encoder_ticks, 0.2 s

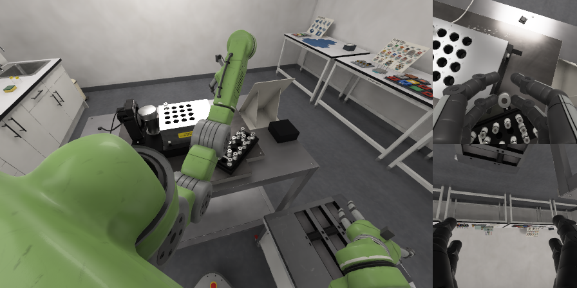R joints -21 -22 35 127 114 111 76, 500 -169 1178, 79 -22 -57, 27 96 0, 126, tips 18 -74 147, 18 74 147, -18 74 147, -18 -74 147. L joints 21 42 53 35 100 141 -104, 615 507 1302, 13 48 -87, 96 -27 0, 14, tips 18 15 146, 18 -15 147, -18 -17 147, -18 16 147. Torso joints 836. Base. Head 42 46. Camera 94 55 1684, 51 46 -72, 67 -74 0
1810,1803,2447,3492,3350,3315,2917,126,18,-74,147,18,74,147,-18,74,147,-18,-74,147,2282,2529,2656,2445,3181,3658,863,14,18,15,146,18,-15,147,-18,-17,147,-18,16,147,836,0,0,2048,2525,2571

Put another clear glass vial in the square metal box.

1810,1803,2447,3492,3349,3316,2917,126,18,-74,147,18,74,147,-18,74,147,-18,-74,147,2348,2548,2650,2429,3172,3664,870,14,18,15,146,18,-15,146,-18,-13,146,-18,13,146,836,0,0,2048,2525,2571
